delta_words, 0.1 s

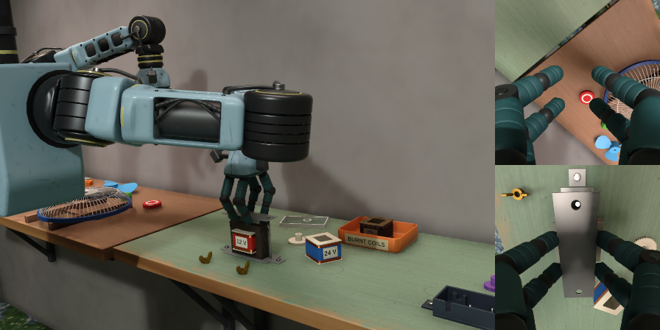R -15 279 971, 0 100 0, 66 0 75, 31, tips 19 -23 131, 19 23 131, -19 24 131, -19 -23 131. L -229 111 1221, 0 100 0, -98 0 -19, 26, tips 19 21 131, 19 -21 131, -19 -21 131, -19 21 131. Base. Camera 367, -1 18 98, 100 6 0

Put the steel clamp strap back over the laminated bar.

R right 1 down 1 cw 1 close 15t500512497i500481493m500479493r500521492 L right 0 tipaway 0t500500500i500500500m500500500r500500500 B500500500
